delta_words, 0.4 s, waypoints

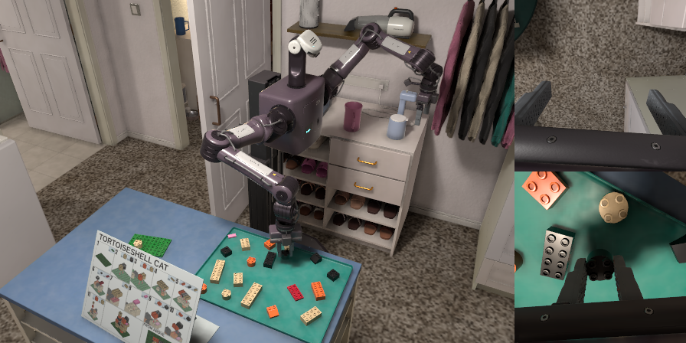R 71 1145 1131, 1 100 -1, 100 0 6, 30. L 692 898 1687, 0 100 0, 57 0 82, 110. Base. Camera 2036, -2 57 82, 100 3 0

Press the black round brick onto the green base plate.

R left 151 up 20 away 34 cw 4 close 30 L left 1 away 1 B500500500
